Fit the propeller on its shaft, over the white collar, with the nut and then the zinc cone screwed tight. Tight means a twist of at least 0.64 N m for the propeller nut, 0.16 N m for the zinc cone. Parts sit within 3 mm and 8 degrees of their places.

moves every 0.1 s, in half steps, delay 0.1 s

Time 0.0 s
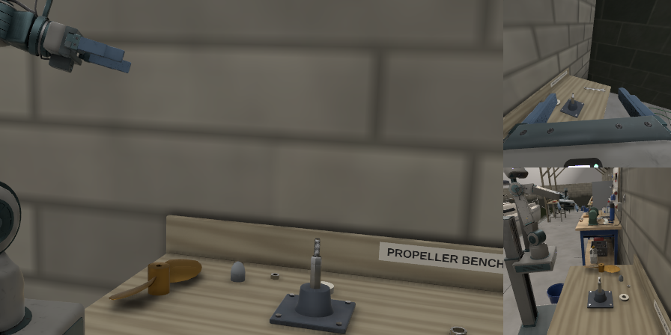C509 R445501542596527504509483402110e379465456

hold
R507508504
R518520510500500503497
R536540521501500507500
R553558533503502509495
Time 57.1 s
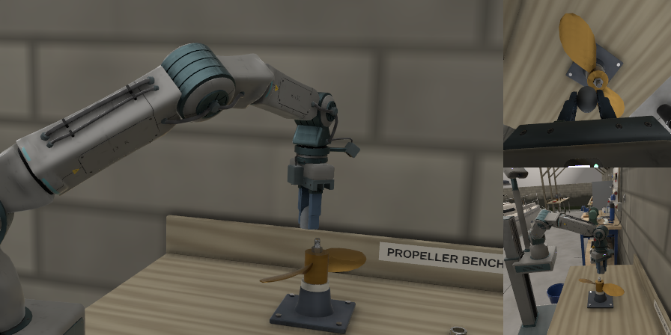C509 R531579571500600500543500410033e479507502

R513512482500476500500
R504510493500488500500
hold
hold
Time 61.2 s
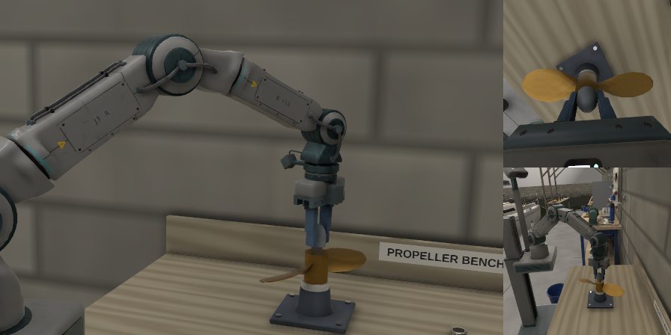C509 R535587567500600501573500568033e465501522

R501500501497612500500
R501500501497612500500
R501500501499612499500
R501500501500612500500
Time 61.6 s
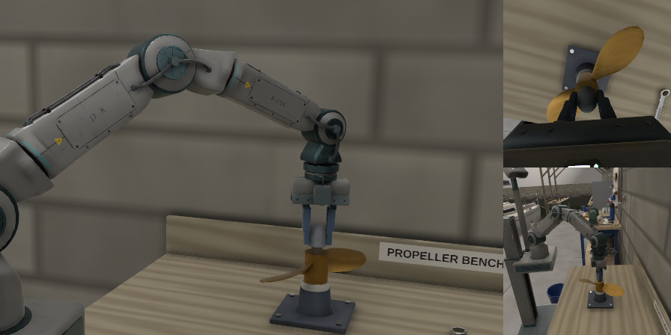C509 R535587567500600500600500491033e462502528

R501500501499612499500
R501498501499604499500e491508517
R501498501499564499500
R501498501499522499500
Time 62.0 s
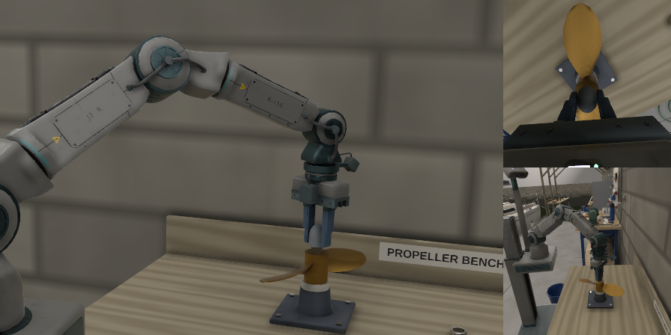C509 R535587567500600500565501424033e459503532

hold
hold
R501500501499500499512
hold
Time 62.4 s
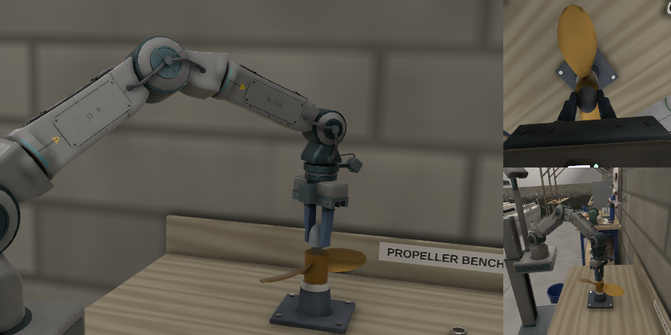C509 R535587567500600500562501421033e459503532

hold
hold
R499500499500474500500
R500500500501430501500
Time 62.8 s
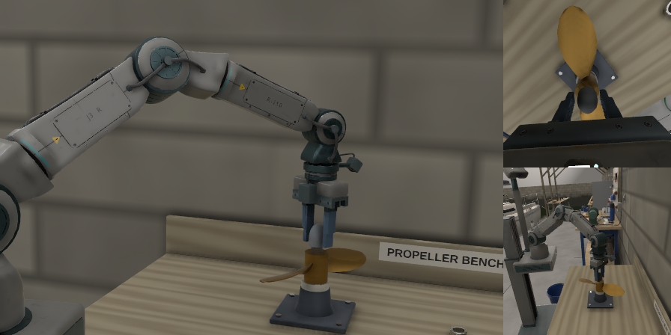C509 R535587567500600500563500423045e459503532

R500500500501398501500
R500500500500390500500
R500500500500388500500
R499500499501388501500
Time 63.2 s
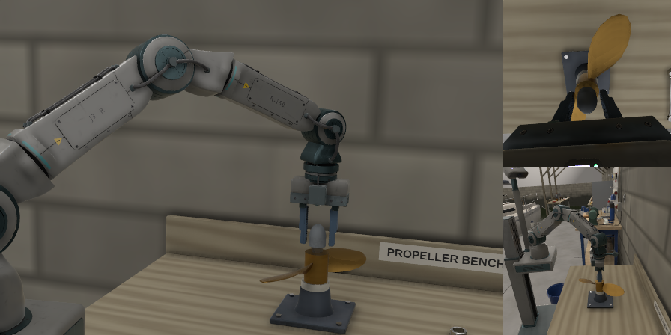C509 R535587567500600500599500485045e461502529

R500500500501388501500
R500498500500390500500
R500498500500390500500e518496472
R499500499501388501500
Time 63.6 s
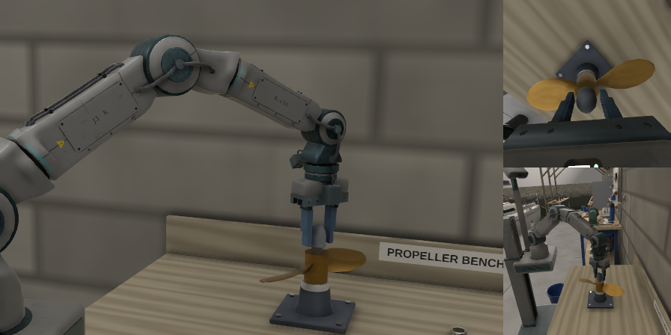C509 R535587567500600500577500564045e464501525

R501500499501388501500
R499500501500388500500
R499500501500390500500
R500500500501390501500
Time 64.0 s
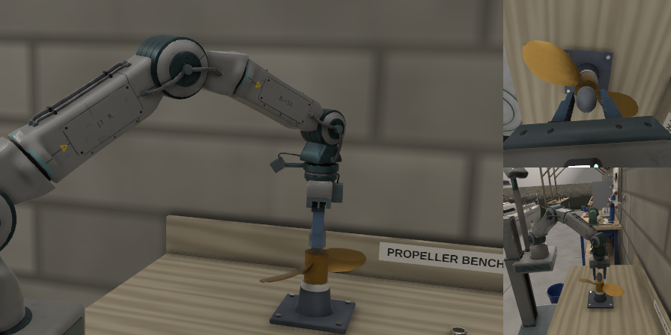C509 R535587567500600500504500600045e467501519

R500500500501388501500
R500500500500388500500
R499500499500390500500
R499500499500390500500e518508475
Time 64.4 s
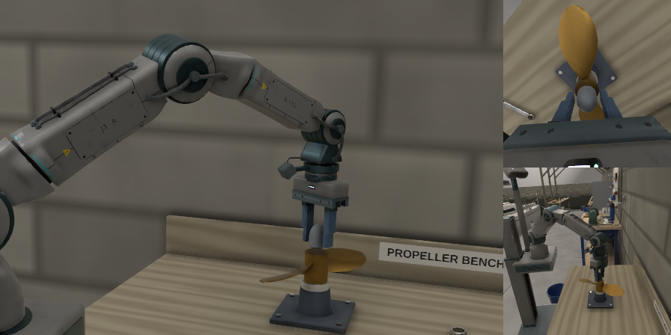C509 R535587567500600500428500570045e470502515

R500500500500388500500
R500500500500388500500
R500500500500388500500
R500500500501390501500
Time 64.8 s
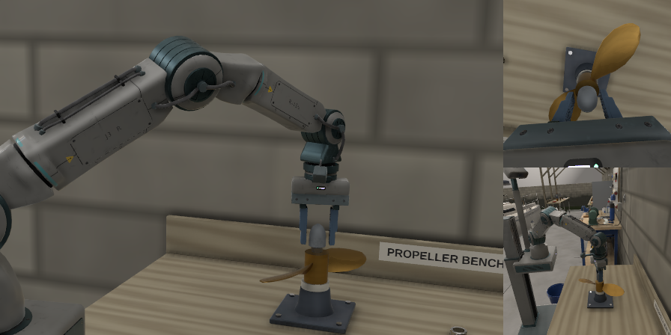C509 R535587567500600500400500493045e473503510

R500500500501390501500
R500500500500388500500
R500500500500388500500e518514478
R500500500500390500500
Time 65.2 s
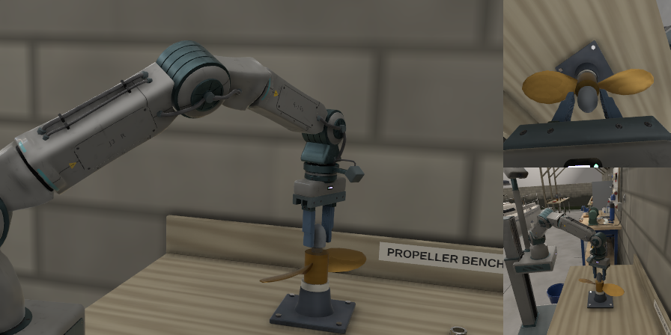C509 R534587567500600500438500421045e477506506

R501500499501390501500
R499500501501388501500
R499500499501388499500
R500500500501388499500
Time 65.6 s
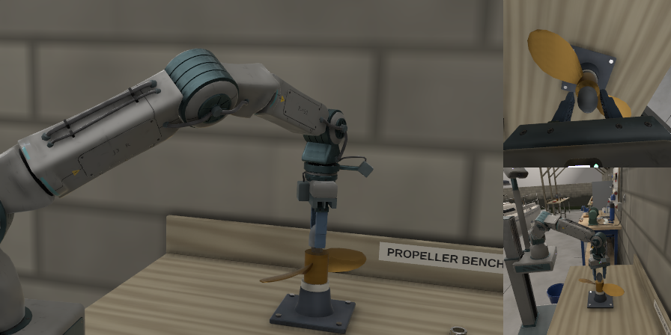C509 R534587567500600500517500401045e480509502

R500500500500414500500
R500500500500458500500e509512492
hold
hold
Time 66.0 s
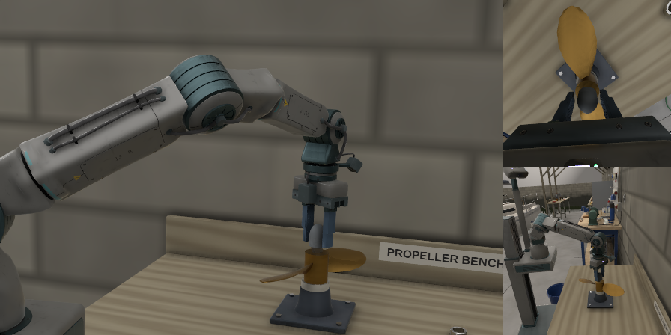C509 R534587568500600500562500422045e482511500

hold
R499500501500500500460
R500500500500500500460
R500500500500500500467
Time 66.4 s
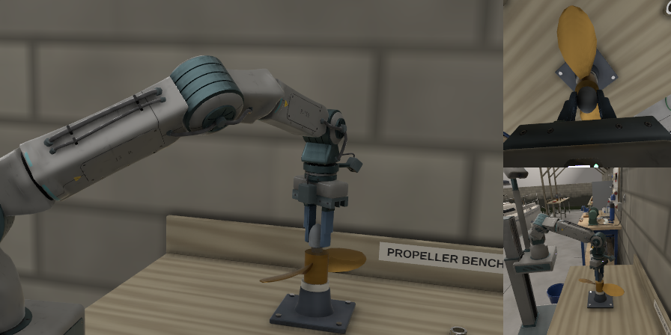C509 R534587567500600500562500422033e482511499

hold
R500500500500526500500
R500500500500570500500
R500500500500600500500
R500500500500610500500
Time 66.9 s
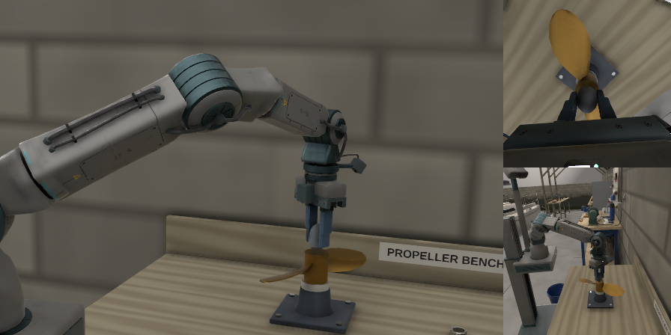C509 R534587567500600500542500409033e481510500

R500500500500612500500
R500500500500612500500
R499500501500612500500
R499500501499612501500e490490515
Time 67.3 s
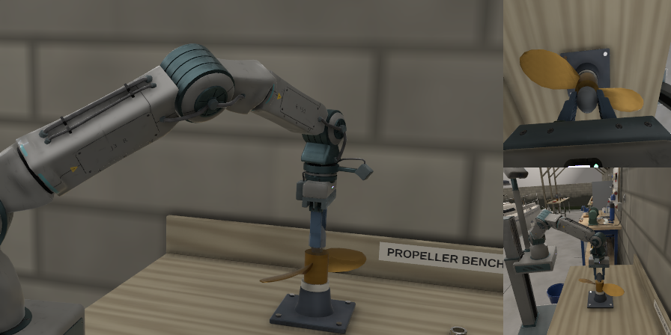C509 R535587567500600500461500408033e478507504

R500500500499610501500
R500500500497610500500
R500500500497612500500
R501500501499612501500
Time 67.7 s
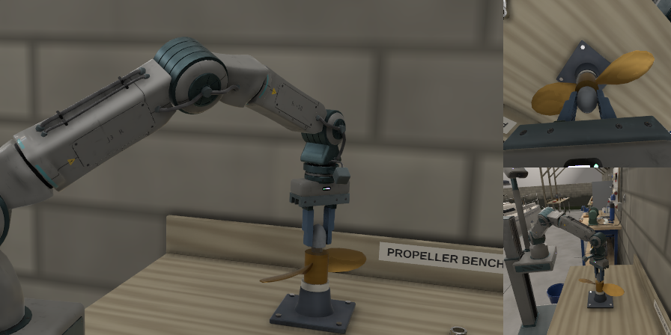C509 R535587567500600500406500467033e475504508

R501500501500612500500
R501500501500612500500
R501500501500610500500e488498519
R501500501499610501500
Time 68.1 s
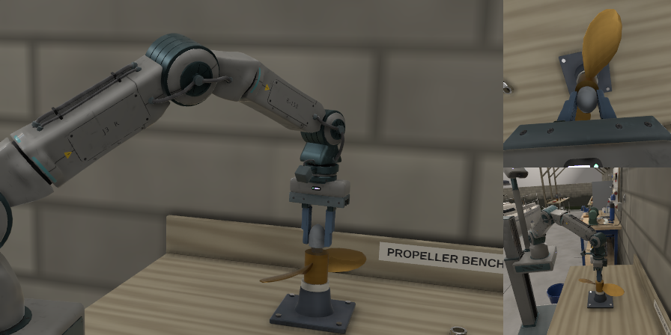C509 R535587567500600500413500549033e472502513

R501500501499612501500
R501500501499612499500
R501500501499612499500
R501500501499612499500
